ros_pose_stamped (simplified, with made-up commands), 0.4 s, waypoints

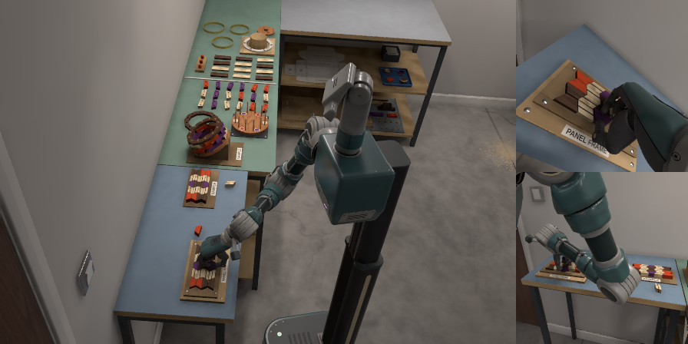R 433 -38 31, -2 2 -100, 97 -25 -3, 7, tips 18 31 107, 18 60 109, 6 45 62, -10 43 56, -22 42 51. Base. Camera 570 1023 1433, -18 -72 -67, -98 20 5
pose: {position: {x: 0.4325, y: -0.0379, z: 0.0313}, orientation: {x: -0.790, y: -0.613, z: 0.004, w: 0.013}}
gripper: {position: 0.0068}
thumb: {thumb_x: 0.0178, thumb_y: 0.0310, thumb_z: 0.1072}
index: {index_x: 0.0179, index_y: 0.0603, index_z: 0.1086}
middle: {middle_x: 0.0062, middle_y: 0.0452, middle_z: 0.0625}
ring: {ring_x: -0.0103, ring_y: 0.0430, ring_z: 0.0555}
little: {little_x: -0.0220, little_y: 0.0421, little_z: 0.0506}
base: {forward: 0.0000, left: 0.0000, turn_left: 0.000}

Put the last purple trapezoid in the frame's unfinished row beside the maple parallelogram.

pose: {position: {x: 0.4318, y: -0.0376, z: 0.0338}, orientation: {x: -0.789, y: -0.615, z: -0.007, w: 0.014}}
gripper: {position: 0.0082}
thumb: {thumb_x: 0.0178, thumb_y: 0.0294, thumb_z: 0.1072}
index: {index_x: 0.0179, index_y: 0.0619, index_z: 0.1084}
middle: {middle_x: 0.0062, middle_y: 0.0444, middle_z: 0.0630}
ring: {ring_x: -0.0106, ring_y: 0.0433, ring_z: 0.0554}
little: {little_x: -0.0213, little_y: 0.0412, little_z: 0.0510}
base: {forward: -0.0001, left: 0.0001, turn_left: 0.000}
